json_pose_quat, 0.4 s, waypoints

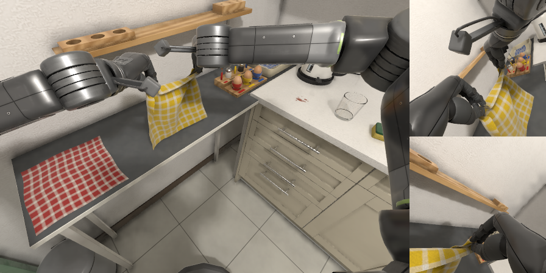R 615 -105 252, 45 0 -89, 89 -13 45, 0, tips 14 41 125, 23 51 126, 7 50 126, -10 43 56, -22 42 51. L 530 38 252, 45 -17 -88, -81 33 -48, 0, tips 15 -40 125, 24 -52 126, 6 -51 125, -10 -43 56, -22 -41 51. Base. Head -11 46. Camera 80 -16 520, 67 -14 -73, -20 -98 0
{"right": {"position": [0.615, -0.105, 0.252], "rotation": [0.152, 0.731, 0.642, 0.175], "gripper": 0.000, "thumb": [0.014, 0.041, 0.125], "index": [0.023, 0.051, 0.126], "middle": [0.007, 0.050, 0.126], "ring": [-0.010, 0.043, 0.056], "little": [-0.022, 0.042, 0.051]}, "left": {"position": [0.530, 0.038, 0.252], "rotation": [0.142, -0.542, 0.803, -0.204], "gripper": 0.000, "thumb": [0.015, -0.040, 0.125], "index": [0.024, -0.052, 0.126], "middle": [0.006, -0.051, 0.125], "ring": [-0.010, -0.043, 0.056], "little": [-0.022, -0.041, 0.051]}, "base": [0.000, 0.000, 0.000], "head": [-0.199, 0.801]}

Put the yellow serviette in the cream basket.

{"right": {"position": [0.647, -0.239, 0.331], "rotation": [0.256, 0.598, 0.688, 0.323], "thumb": [0.018, 0.063, 0.116], "index": [0.020, 0.040, 0.121], "middle": [0.005, 0.039, 0.120], "little": [-0.021, 0.041, 0.052]}, "left": {"position": [0.551, -0.104, 0.333], "rotation": [0.240, -0.610, 0.704, -0.274], "thumb": [0.017, -0.063, 0.115], "index": [0.021, -0.041, 0.121], "middle": [0.005, -0.042, 0.120], "ring": [-0.011, -0.043, 0.056], "little": [-0.021, -0.041, 0.051]}, "head": [-0.201, 0.803]}
